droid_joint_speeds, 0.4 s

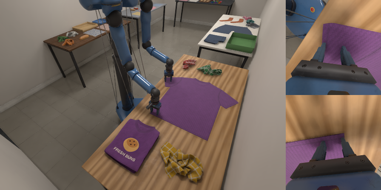R joints 13 10 67 0 -77 -103, 470 -305 816, 0 0 -100, -100 0 0, 49. L joints -10 -7 86 0 -79 -48, 373 165 815, 0 0 -100, 85 52 0, 49. Torso joints 835. Base. Camera 858 -1035 1798, -41 60 -68, 84 54 -4

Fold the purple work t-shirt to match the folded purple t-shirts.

[0.00, 0.01, -0.05, 0.00, 0.04, 0.00, 0.54, 0.00, 0.00, 0.00, 0.00, 0.00, 0.00, 0.54, -0.001, 0.000, 0.000, 0.000]
